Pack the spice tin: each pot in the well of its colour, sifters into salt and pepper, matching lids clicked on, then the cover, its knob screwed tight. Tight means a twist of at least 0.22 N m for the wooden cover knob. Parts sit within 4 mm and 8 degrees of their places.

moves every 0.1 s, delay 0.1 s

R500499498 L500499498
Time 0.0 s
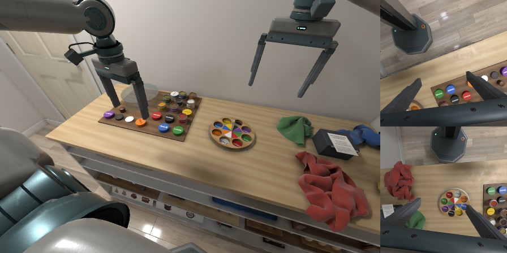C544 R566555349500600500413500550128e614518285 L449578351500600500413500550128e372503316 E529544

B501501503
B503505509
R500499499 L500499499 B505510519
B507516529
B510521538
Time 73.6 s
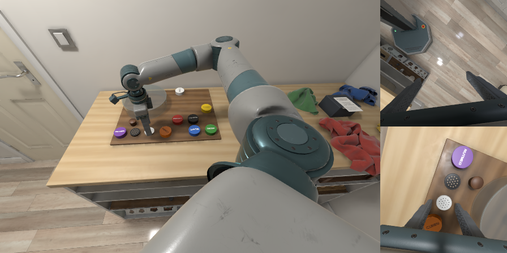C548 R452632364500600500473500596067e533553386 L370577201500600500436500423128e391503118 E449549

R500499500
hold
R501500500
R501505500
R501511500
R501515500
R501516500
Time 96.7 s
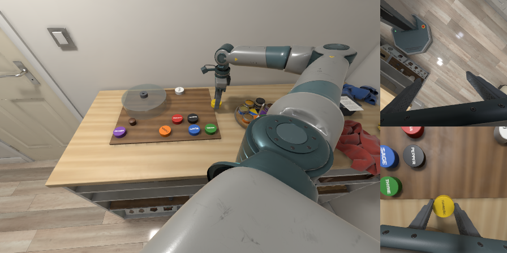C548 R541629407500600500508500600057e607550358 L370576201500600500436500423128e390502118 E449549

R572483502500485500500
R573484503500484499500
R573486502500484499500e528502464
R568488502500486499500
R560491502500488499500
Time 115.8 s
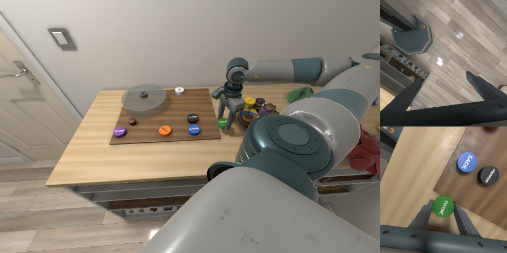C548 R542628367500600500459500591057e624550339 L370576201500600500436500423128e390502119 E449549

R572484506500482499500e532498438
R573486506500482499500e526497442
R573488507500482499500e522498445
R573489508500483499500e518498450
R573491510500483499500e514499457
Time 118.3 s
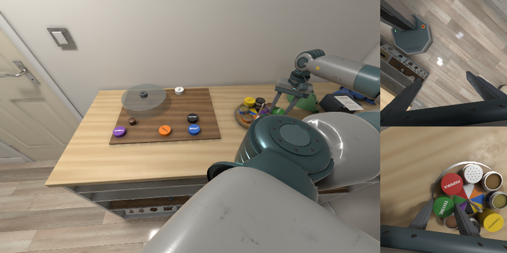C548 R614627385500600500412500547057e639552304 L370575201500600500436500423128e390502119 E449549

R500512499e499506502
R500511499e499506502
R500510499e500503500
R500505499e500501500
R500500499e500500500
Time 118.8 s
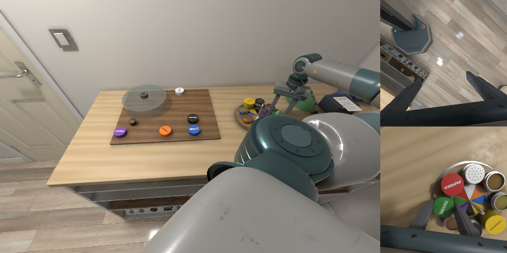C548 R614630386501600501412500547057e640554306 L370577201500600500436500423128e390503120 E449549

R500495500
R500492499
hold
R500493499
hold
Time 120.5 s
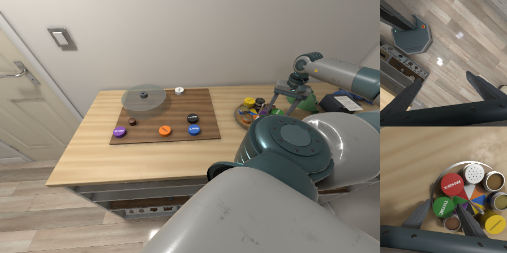C548 R614629385500600500412500547075e639552305 L370576201500600500436500423128e390502119 E449549

R478449495500500500496e499487503 Le500500500
R460453491e498486507
R445465488e496491514
R433479486
R428489485
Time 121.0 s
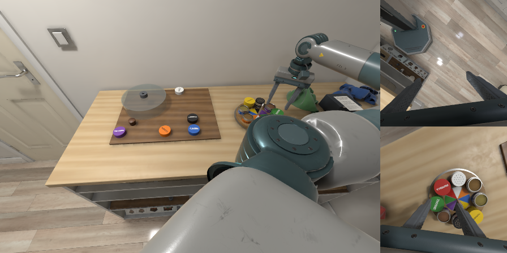C548 R606614384500600501412500547071e639548306 L370576201500600500436500423128e390502119 E449549

R426496485
R425501484e487499536
R425504484e484503541
R425507484e480505546
R425509485
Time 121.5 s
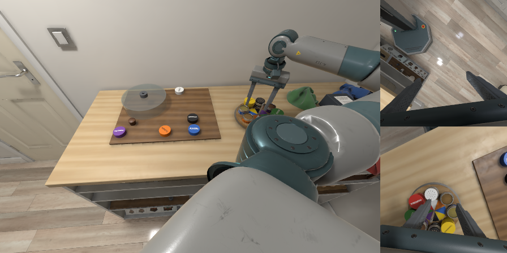C548 R576610378501600501412501547071e635546318 L370576201500600500436500423128e390502119 E449549

R426511485
R426512484
R427514484
R427515484
R427517484
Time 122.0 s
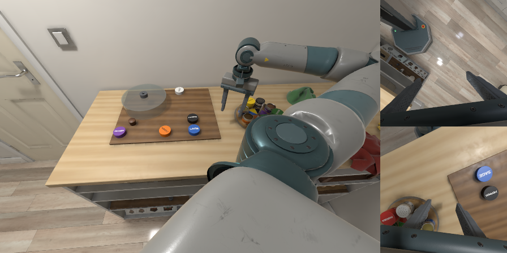C548 R547615373501600500412501547071e624547339 L370576201500600500436500423128e390502119 E449549

R428518484
R429521484
R434522486
R442523487
R456521490
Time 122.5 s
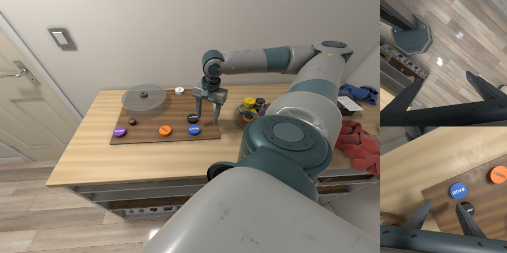C548 R519623367501600500412501547071e603550362 L370576201500600500436500423128e390502119 E449549

R471518492
R485511495
hold
R498502499
hold
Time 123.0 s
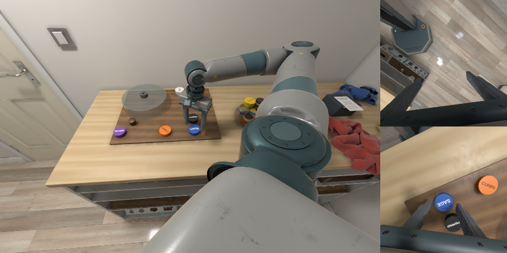C548 R507629365501600500412500547071e591553370 L370576201500600500436500423128e390503118 E449549

hold
hold
R501507499
R502516499
R502522499
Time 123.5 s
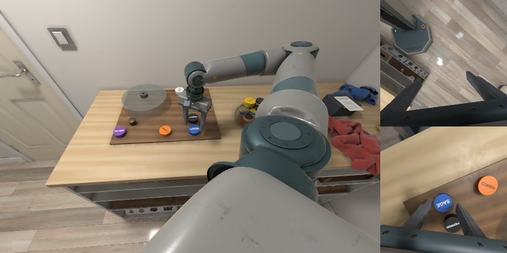C548 R506630365500600500412500547071e591553371 L370576201500600500436500423128e390503118 E449549

R501523500
R501516499
hold
hold
R501500499500499500460
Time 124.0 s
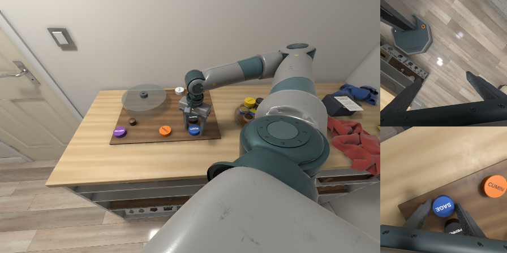C548 R507637365500600500412500547071e590554371 L370576201500600500436500423128e390503118 E449549

R501500499500499500460
R500500500500500500460
R500500500500500500490
R501498500500500500490
R507489502500500500490
R515479506
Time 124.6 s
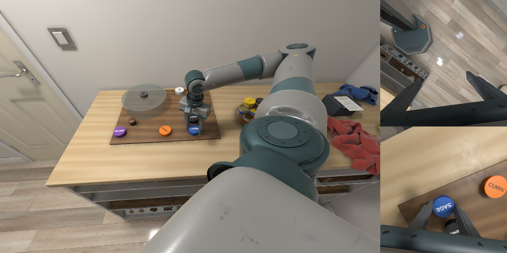C548 R507637365500600500412500547056e590554371 L370576201500600500436500423128e390503118 E449549

R531471513
R547469521
R559472527e554487459 Le499500501
R566476530500501500500e555490454
R568481531e551493453
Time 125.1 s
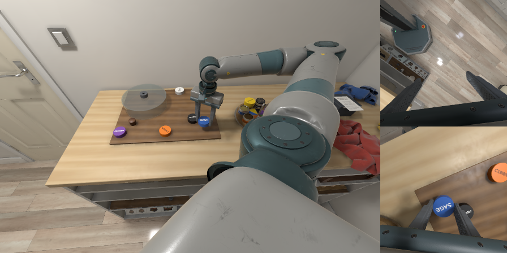C548 R521627372500600500412500547056e603550362 L370576201500600500436500423128e390503118 E449549

R569485531e545494454
R570487532e538495457
R571489532e533495459
R571491532e530496461
R570493532e524496466
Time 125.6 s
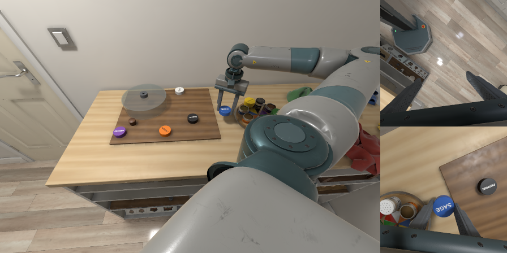C548 R545622383500600500412500547056e620547344 L370576201500600500436500423128e390503119 E449549

R566495530e518497473
R559497526e513498479
R546499520501501499500
R533501514
R520500508
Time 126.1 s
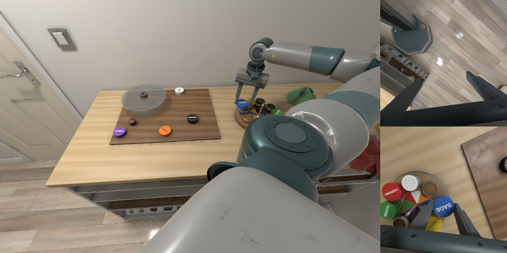C548 R571621395500600500412500548056e628547333 L370576201500600500436500423128e389503119 E449549

R510500504
R504499501500500500500
hold
hold
hold
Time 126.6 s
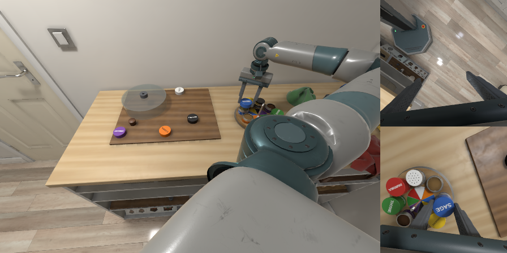C548 R574621397500600500412500548056e628546332 L370576201500600500436500423128e390503119 E449549

hold
hold
R501499498
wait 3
R501507499
R501514499
R501519499
R500519498
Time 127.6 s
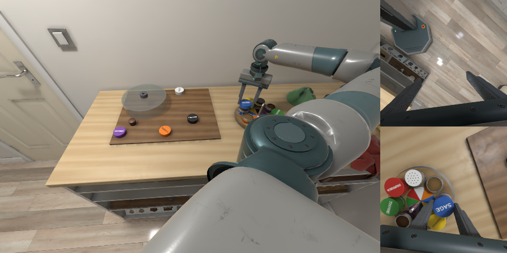C548 R575623397500600500412500548056e628546332 L370576201500600500436500423128e390503119 E449549

R500516499
R500514498
R501513499
R501513499e499505502
R501511499
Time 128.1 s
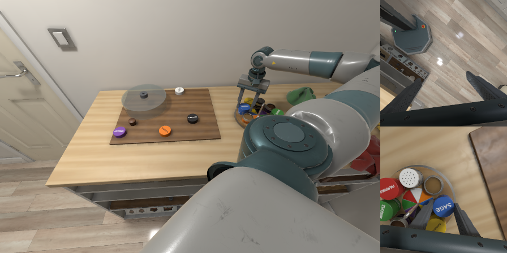C548 R575630397500600500412500548056e628546333 L370576201500600500436500423128e390503119 E449549

R501510499
R501505499
R501499499
R501495499
R501492499
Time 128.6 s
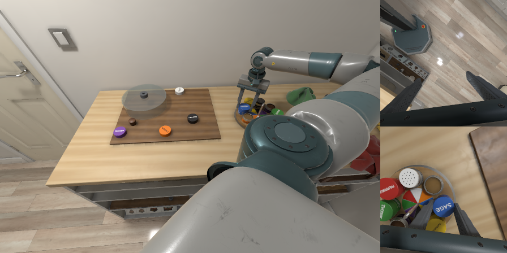C548 R575629397500600500412500548056e628547333 L370576201500600500436500423128e390503119 E449549

R500491499
R500493498
hold
hold
hold
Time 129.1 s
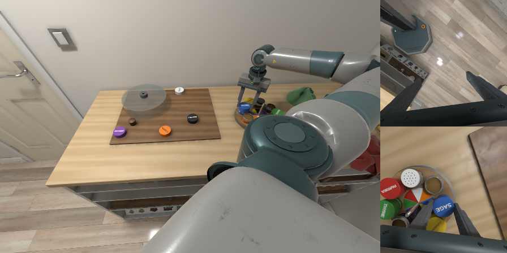C548 R575628396500600500412500548056e628547332 L370576201500600500436500423128e390503119 E449549

R500503499
R501506499500500500518
R501507499
hold
hold
R500497499
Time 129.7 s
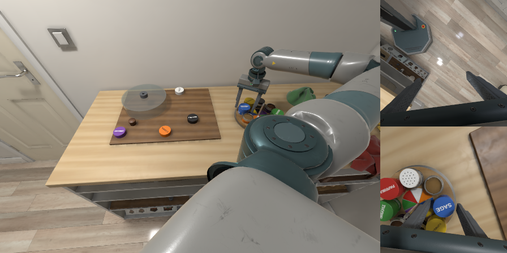C548 R575630396500600500412500548074e628547333 L370576201500600500436500423128e390503119 E449549

R500486499
R496475498500501500500
R478472495500507500500e496501507
R456477491500514500496e488502519
R438487488500520500500e480505530 Le502497501
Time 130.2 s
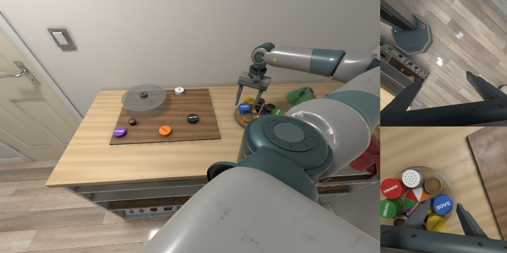C548 R573624396500600500413500550074e628546333 L370576201500600500436500423128e390503119 E449549

R430496486500524500500e475505537
R427501486500526500500e470506541
R427504485500526500500
R427506485500526501500
R427508485500526501500
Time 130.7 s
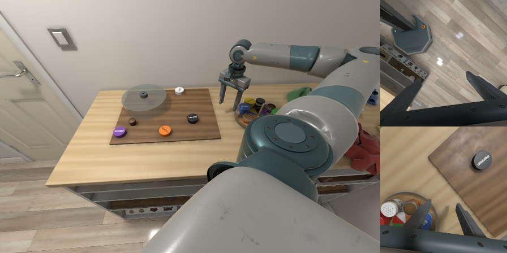C548 R547622392501600500432500573070e618548346 L370576201500600500436500423128e390502119 E449549

R426509485500527501500
R427510486500526501500
R432511486500525501500
R439511488500522501500
R453510490500517500500
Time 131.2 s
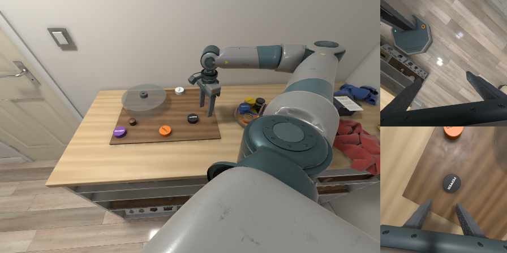C548 R522625387500600500458500591070e600550364 L370576201500600500436500423128e390502119 E449549

R467508493500512500500
R482505495500507501500
hold
hold
hold
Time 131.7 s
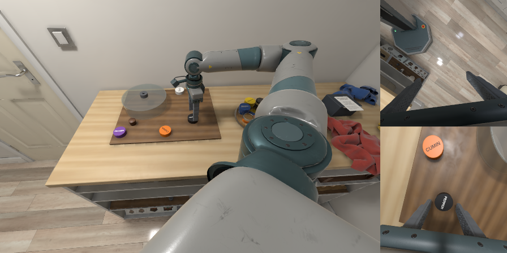C548 R506629384500600500478500597070e589552371 L370576201500600500436500423128e391502118 E449549

hold
hold
R500508500
R501517500
R501523500
R501523500
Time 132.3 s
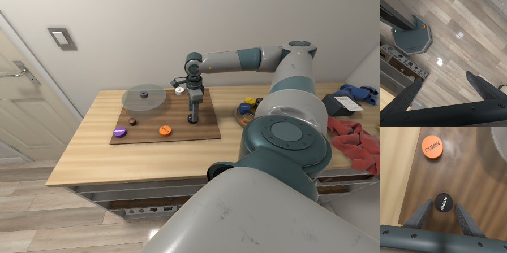C548 R506631385500600500478500597070e589553371 L370576201500600500436500423128e391502119 E449549

R501517500
hold
R500503499
R500500499500500500460
R500499499500500500460
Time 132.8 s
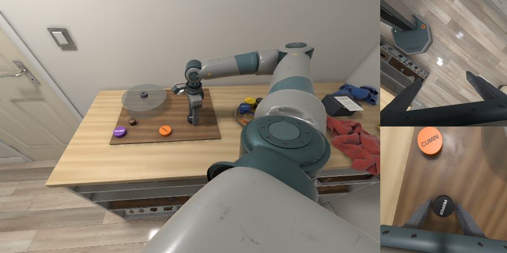C548 R506638385500600500478500597070e588554372 L370576201500600500436500423128e391502118 E449549

R501499499500500500460
R501499499500500500490
R502498499500500500490
R507489501500501500490
R516480504500502500500
R533472509501504500500
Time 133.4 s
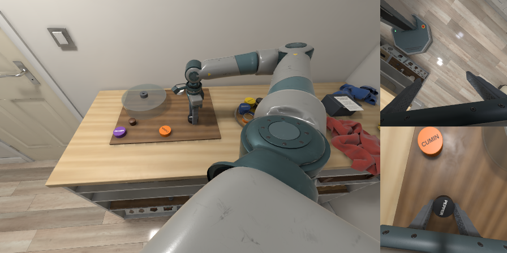C548 R506637385500600500478500597056e589554371 L370576201500600500436500423128e391502118 E449549

R550469513500505500500
R563471516500506500500
R569474517500506500500e549490463
R572479518500507499500e548493461
R573482519500507499500e543495460
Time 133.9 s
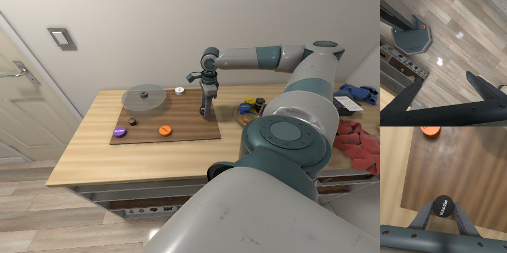C548 R524626390499600500484500599056e604549361 L370576201500600500436500423128e391502118 E449549

R574485519500507499500e540497460
R574486519500506500500e535496461
R574488519500506500500
R575489519500506499500
R575491519500507499500
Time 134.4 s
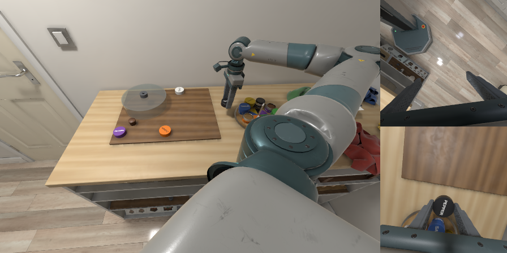C548 R552620397499600500493500600056e619548345 L370576201500600500436500423128e390502119 E449549

R575492519501507499500e521497470
R575494519501507499500e517498474
R574496519501507499500e514500478
R570500518501506499500e510501484
R563502516501505500500
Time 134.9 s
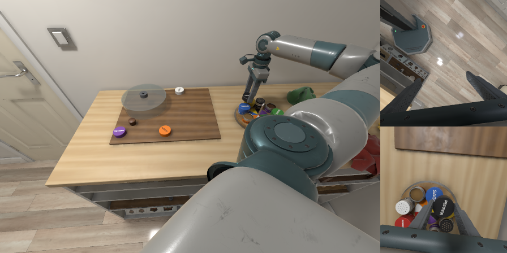C548 R581618405500600499502501600056e627546334 L370576201500600500436500423128e390502119 E449549

R549507512501504500500
R534509508500503499500
R519507504500502499500
hold
hold
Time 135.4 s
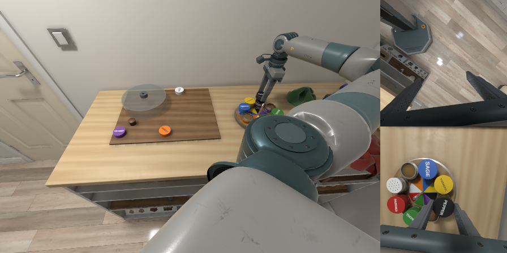C548 R599621410500600499507501600056e629547331 L370576201500600500436500423128e390502119 E449549

hold
hold
R500507499
R500514499
R500519499
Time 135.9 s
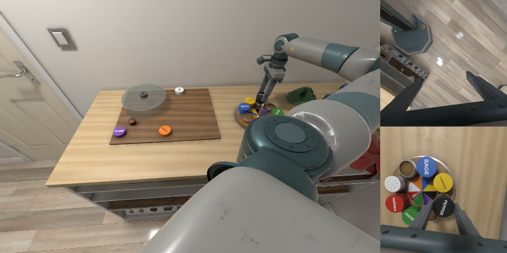C548 R600621410500600500508500600056e629546331 L370576201500600500436500423128e390502119 E449549

R500518499
R500516498
R500514498
R501513498e500506501
R501512499
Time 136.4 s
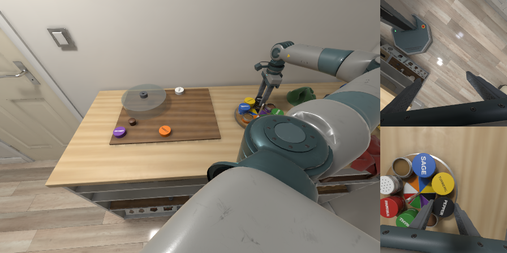C548 R600629410500600499508501600056e628547332 L370576201500600500436500423128e390502119 E449549

R500511499
R500509499
R500504499500500500500
R500499499
R500495499
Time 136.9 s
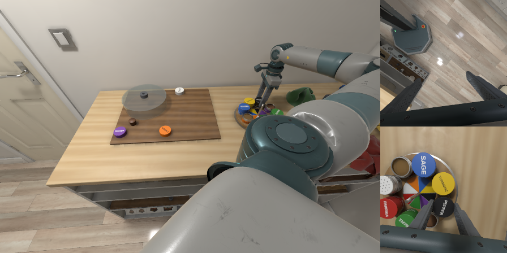C548 R600630411500600500508500600056e629548332 L370577201500600500436500423128e390502120 E449549

R500492499
R500491499
hold
hold
hold
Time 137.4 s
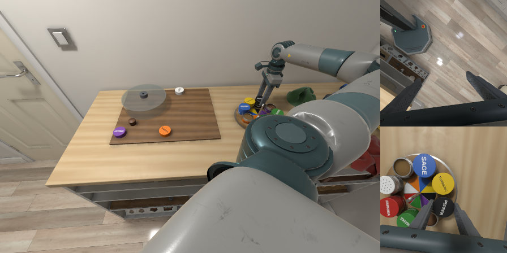C548 R600628410500600500508500600056e629548331 L370576201500600500436500423128e390502119 E449549

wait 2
R500503499
R500506499500500500518
R500507499
R501504499
hold
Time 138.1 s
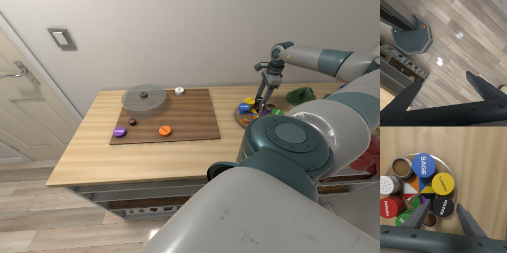C548 R600629410500600500508500600075e629548331 L370576201500600500436500423128e390502119 E449549

R500498499
R499487498
R494475496500501500500
R480466491500505500500e501497498
R462464484500508500496e500499500
